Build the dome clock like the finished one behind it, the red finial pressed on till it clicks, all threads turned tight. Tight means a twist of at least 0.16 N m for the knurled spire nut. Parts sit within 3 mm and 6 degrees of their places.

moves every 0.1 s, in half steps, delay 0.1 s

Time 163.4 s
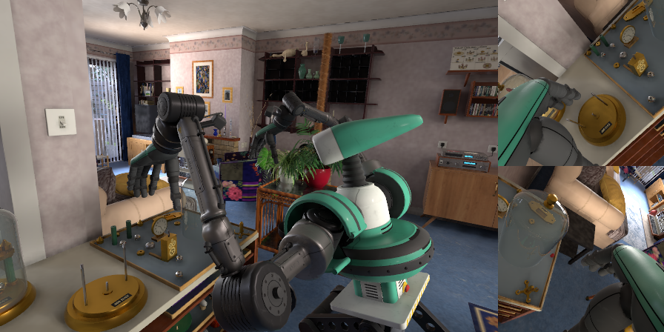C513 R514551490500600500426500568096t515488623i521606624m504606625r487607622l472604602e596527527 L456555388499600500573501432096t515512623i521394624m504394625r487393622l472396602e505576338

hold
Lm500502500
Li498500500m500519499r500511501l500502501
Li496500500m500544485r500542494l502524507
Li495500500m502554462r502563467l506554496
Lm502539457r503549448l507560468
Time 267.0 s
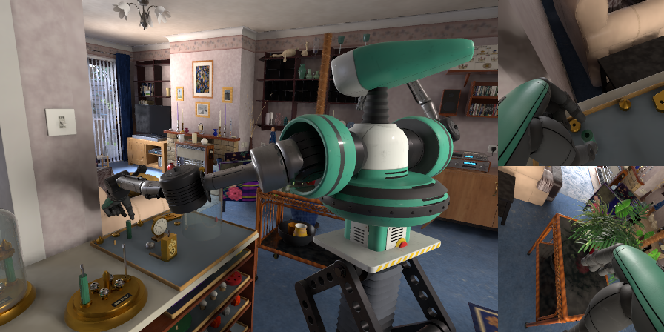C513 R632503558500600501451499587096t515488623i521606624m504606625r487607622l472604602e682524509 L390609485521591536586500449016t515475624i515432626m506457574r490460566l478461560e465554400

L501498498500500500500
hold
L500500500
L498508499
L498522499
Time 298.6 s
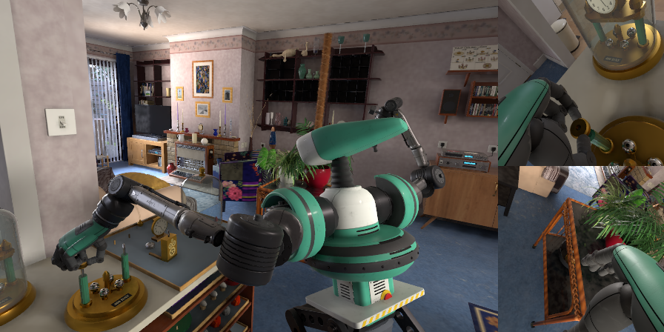C513 R632547558500600501451499587096t515488623i521606624m504606625r487607622l472604602e681570514 L407602389492599512585501552010t517471606i518437608m506455562r490457556l478458551e504562349

L500522500t500497499i501506497
L500514500t500499499i500502499
Lt500501500i500499500
Lt500501500i500499500
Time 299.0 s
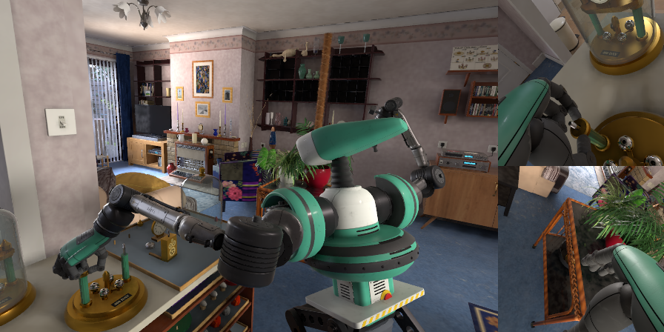C513 R632547558500600501451499587096t515488623i521606624m504606625r487607622l472604602e681570514 L407607389492599512585501552010t517471607i518436608m506455562r490457556l478458551e504562349

L500500500t500502500i500498500
Lt500503500i500498500
Lt499506499i499494499m500501502r500501501l500501501
Lm500501505r500503503
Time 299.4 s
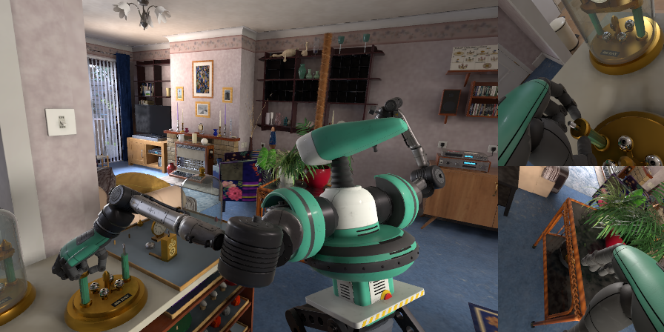C513 R632547558500600501451499587096t515488623i521606624m504606625r487607622l472604602e681570514 L407607389492599512585501552014t517473607i517434609m506455562r490457556l478458551e504562349

Lt500503500m500501506r500502506l501502505
L500492500m500500506l501501503
L500476500m500500506r500500503l501501506
L499458502502502501500t500501500i500498500m500501505r500500502
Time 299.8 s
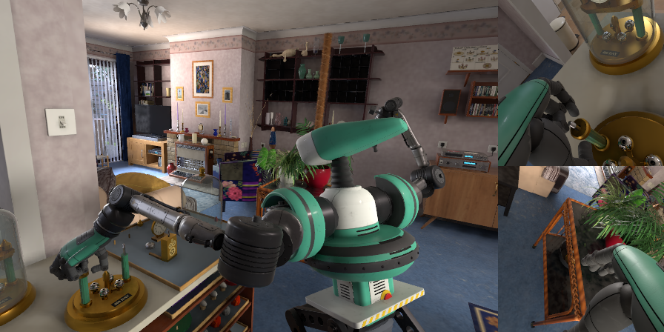C513 R632547558500600501451499587096t515488623i521606624m504606625r487607622l472604602e681570514 L407606389492599512585501552021t517478606i517429608m506456569r490460561l478460555e504562349

L497442507500506500500r500500502l500501504
L493448523500514500500i500499500r500500502
L482476547500526500500r500500502
L472502560500534500500r500500502
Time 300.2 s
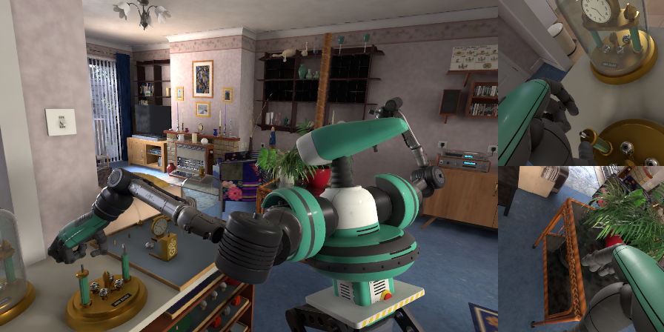C513 R632547558500600501451499587096t515488623i521606624m504606625r487607622l472604602e681570514 L406596391492599513588501547022t517479606i517427608m506457574r490460564l478461559e503561350

L470512566500538500500
L470514566500538500500
L473514564502538501500
L475516565502538501500e458524520
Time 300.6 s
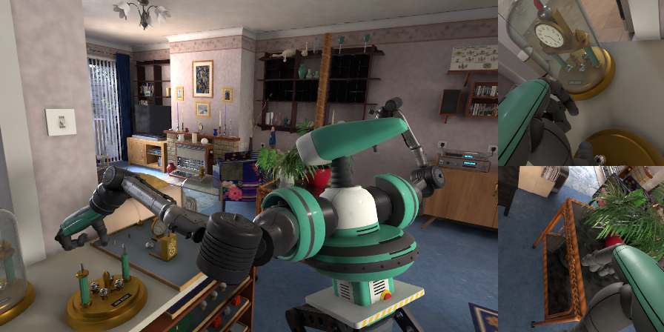C513 R632547558500600501451499587096t515488623i521606624m504606625r487607622l472604602e681570514 L400598405496599514598501522022t517479606i517427608m506457574r490460566l478461560e494563353

L475516565500536500500
L476516566500536500500
L478516567502538501500
L481516566502538501500
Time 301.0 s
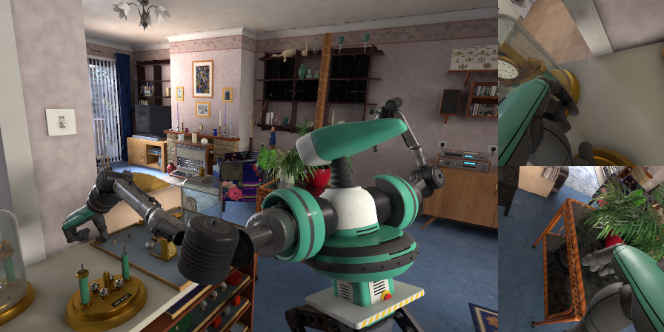C513 R632547558500600501451499587096t515488623i521606624m504606625r487607622l472604602e681571514 L394601419501599514600500494022t517479606i517427608m506457574r490460566l478461560e484568358

L483516566499538502500
L486518568499536502500
L488518568502536501500
L493518568502538501500
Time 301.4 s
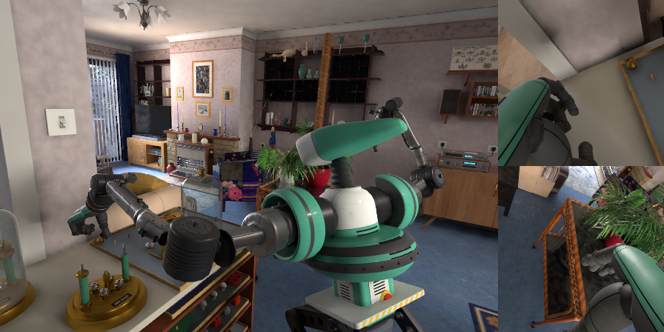C513 R632547558500600501451499587096t515488623i521606624m504606625r487607622l472604602e681571514 L391605434504599513594501465022t517479606i517427608m506457574r490460566l478461560e475571365

L496518569500538500500
L500518571500538500500
L503518570500536500500
L507518569500536500500
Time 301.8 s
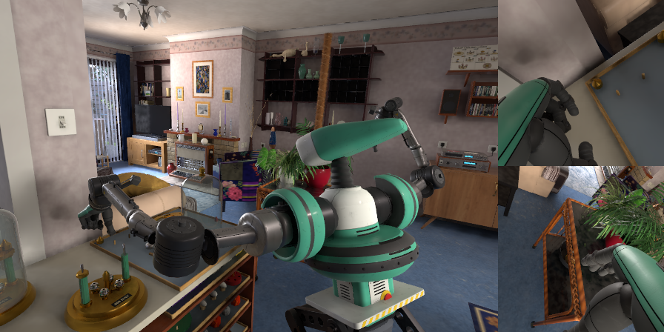C513 R632547558500600501451499587096t515488623i521606624m504606625r487607622l472604602e681571514 L390609449508599512580500440022t517479606i517427608m506457574r490460566l478461560e467576374

L512518569500538500500
L516518569502538501500
L521518568502538501500
L525518568500538500500
